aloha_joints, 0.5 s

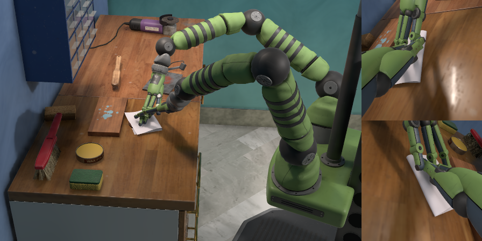R joints -6 58 39 72 -23 53 -50, 637 135 865, -1 -4 -100, -2 100 -4, 33, tips 62 122 85, 26 164 111, 15 177 114. L joints 53 9 54 128 -47 19 18, 522 263 873, -5 1 -100, -96 29 5, 32, tips 63 -122 84, 28 -158 116, -15 -181 107. Torso joints 322. Camera -196 1643 1921, 37 -76 -54, -89 -45 2
[0.926, 0.153, 0.951, 2.235, -0.821, 0.338, 0.308, 0.27, 0.063, -0.122, 0.084, 0.028, -0.158, 0.116, -0.015, -0.181, 0.107, -0.107, 1.011, 0.673, 1.256, -0.404, 0.917, -0.866, 0.28, 0.062, 0.122, 0.085, 0.026, 0.164, 0.111, 0.015, 0.177, 0.114, 0.322]

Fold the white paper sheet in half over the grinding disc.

[1.036, 0.151, 1.071, 2.218, -0.666, 0.382, 0.089, 0.17, 0.059, -0.123, 0.085, 0.025, -0.166, 0.106, 0.030, -0.170, 0.120, -0.099, 0.980, 0.675, 1.248, -0.408, 0.977, -0.899, 0.31, 0.064, 0.121, 0.085, 0.028, 0.160, 0.115, 0.007, 0.186, 0.101, 0.322]
